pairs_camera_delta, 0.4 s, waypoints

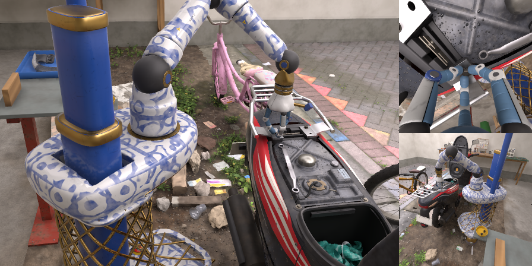R 268 -5 1366, -3 87 49, -82 26 -51, 12, tips 0 -14 146, 13 6 146, -12 4 145. Base. Camera 705, 3 -87 -49

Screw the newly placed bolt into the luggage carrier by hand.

position x=+0 y=+1 z=+0 rotation rx=+0.0 ry=-0.2 rz=+0.0 grip=+6 thumb thumb_x=+0 thumb_y=-3 thumb_z=+0 index index_x=+2 index_y=+2 index_z=+0 middle middle_x=-3 middle_y=+2 middle_z=+1 | base forward=+0 left=+0 turn_left=+0.0
